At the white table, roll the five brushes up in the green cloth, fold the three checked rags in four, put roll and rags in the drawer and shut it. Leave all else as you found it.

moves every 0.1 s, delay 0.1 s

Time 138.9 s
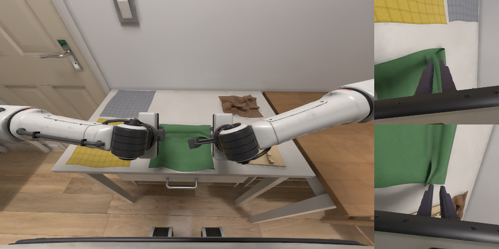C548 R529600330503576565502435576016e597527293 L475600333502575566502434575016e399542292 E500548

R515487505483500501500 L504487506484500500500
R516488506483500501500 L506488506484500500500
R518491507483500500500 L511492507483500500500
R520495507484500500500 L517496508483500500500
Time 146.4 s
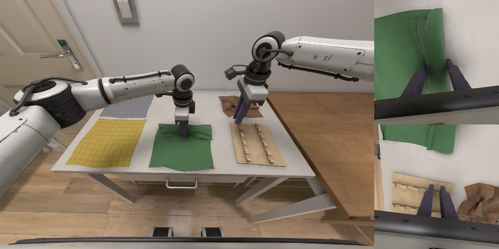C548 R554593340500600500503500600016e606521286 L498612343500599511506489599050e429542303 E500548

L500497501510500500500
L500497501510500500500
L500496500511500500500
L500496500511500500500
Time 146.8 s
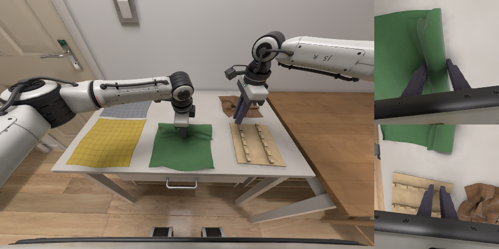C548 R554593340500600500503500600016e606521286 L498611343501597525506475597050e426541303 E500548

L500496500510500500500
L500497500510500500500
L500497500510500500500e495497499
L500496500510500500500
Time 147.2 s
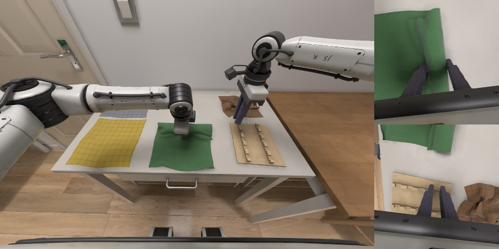C548 R554593340500600500503500600016e606521286 L498610343501591542506458590050e423540302 E500548

L500497500511500500500
L500498500511500500500
L500497499510500500500
L500497499510500500500
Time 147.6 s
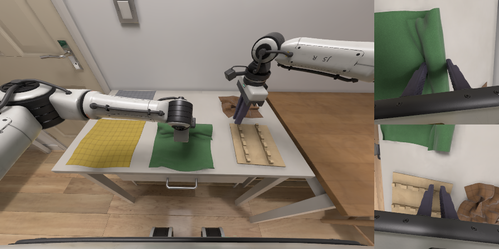C548 R554594340500600500503500600016e606522286 L498609343502582557506443582050e423541302 E500548

L500497499511500500500
L500497499511500500500
L500497499510500499500
L500498499510500500500
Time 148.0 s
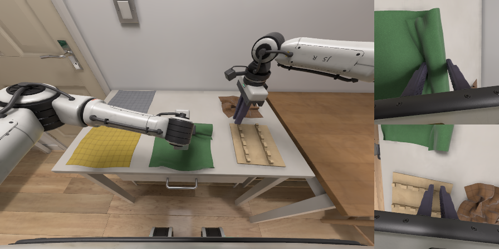C548 R554594340500600500503500600016e606522286 L498608343502572569505431572050e424543302 E500548

L500498499511500500500e506503501
L500498499511500500500
L500497499510500500500
L500498499510500500500
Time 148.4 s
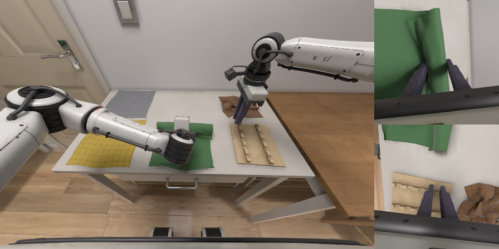C548 R554594340500600500503500600016e606522286 L498607342503561579505421561050e426544303 E500548

L500498499510500500500
L500499499509500500500
L499499499507500500500
L499499500504500500500
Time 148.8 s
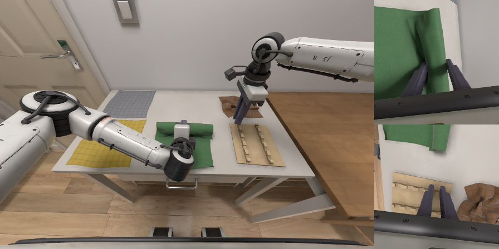C548 R554594340500600500503500600016e606522286 L498606342503548588505412548050e429548303 E500548

L500499500502500500500
hold
hold
hold
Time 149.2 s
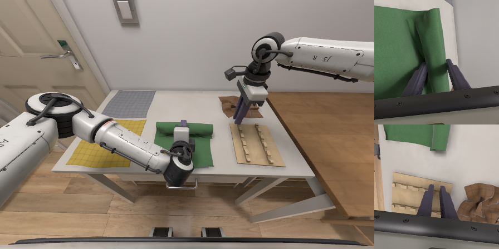C548 R554594340500600500503500600016e606522286 L498606342503545589504411545050e429548303 E500548

R498500500499500500538
R495500500
R488499501497500500500
R480499501495500500500
R473500503494500499500
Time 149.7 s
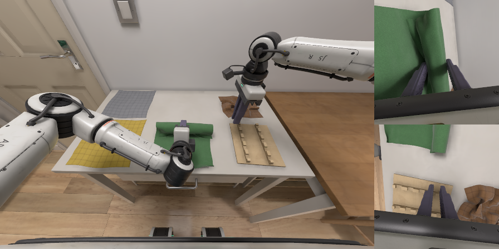C548 R550593340500600496504504600030e601522290 L498606342503545589505411545050e429548303 E500548

R469500503492500499500
R467499503492501500500
R466499503492501501500
R467499503492500500500
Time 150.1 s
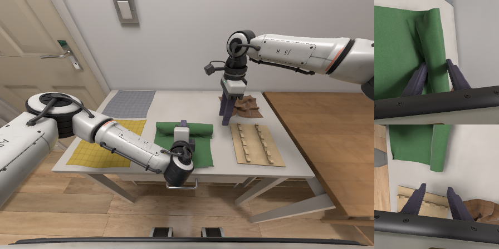C548 R536593341500599484505516599054e585524298 L498606342503545589504411545050e429548303 E500548

R467499503492500500500
R467500503493501500500
R468500503493501500500
R471501502494500500500
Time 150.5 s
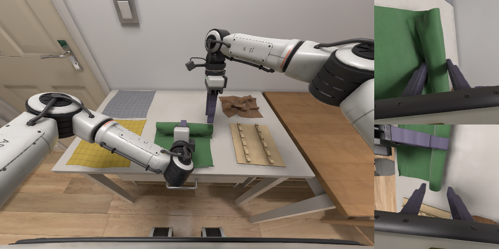C548 R522593343500596472505528596054e564527302 L498606342503545589505411545050e429548303 E500548

R474503501496500500500
R480506499498500500500
R485508498499500500500
R488508498
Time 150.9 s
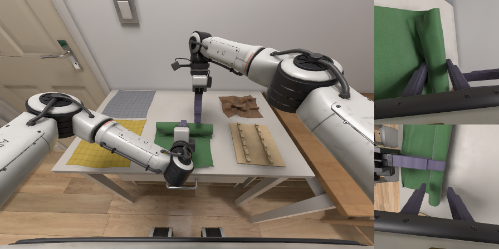C548 R511595343500594466505534594054e550531302 L498606342503545589504411545050e429548303 E500548

R491507498
R495505499 L500500500
R497502500
hold
